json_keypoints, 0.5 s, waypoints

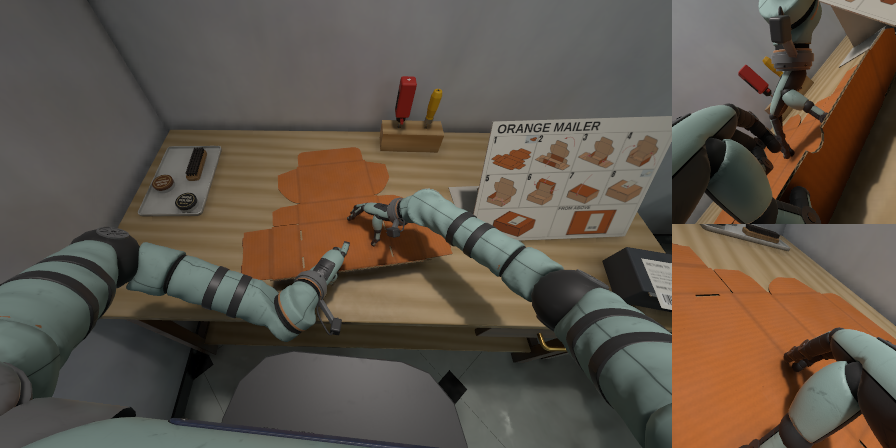R 510 -23 15, -21 31 -93, 75 66 5, 81, tips 13 -8 102, 18 89 104, 3 90 105. L 386 26 58, 44 -18 -88, -82 33 -47, 25, tips 15 -13 90, 13 -66 91, 5 -37 63. Base. Head 5 52. Camera 103 7 654, 55 6 -83, 9 -100 -1
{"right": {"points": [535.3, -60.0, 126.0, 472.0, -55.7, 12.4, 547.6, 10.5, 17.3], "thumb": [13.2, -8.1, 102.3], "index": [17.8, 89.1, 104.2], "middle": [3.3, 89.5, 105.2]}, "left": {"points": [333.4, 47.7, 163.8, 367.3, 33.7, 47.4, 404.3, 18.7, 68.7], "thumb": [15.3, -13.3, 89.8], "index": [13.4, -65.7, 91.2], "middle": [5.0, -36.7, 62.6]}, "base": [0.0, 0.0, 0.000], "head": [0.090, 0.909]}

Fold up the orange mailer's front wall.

{"right": {"points": [533.0, -59.4, 109.5, 469.0, -55.5, -1.4, 535.8, 4.5, -1.5], "thumb": [10.1, -4.7, 102.5], "index": [17.8, 89.0, 104.3], "middle": [1.9, 60.0, 105.8]}, "left": {"points": [387.7, 65.0, 157.7, 425.1, 45.8, 43.2, 458.5, 28.8, 65.2], "thumb": [14.3, -13.8, 88.9], "index": [13.4, -65.8, 91.2], "middle": [5.7, -36.7, 62.2]}, "base": [0.1, 0.0, 0.000], "head": [0.087, 0.906]}
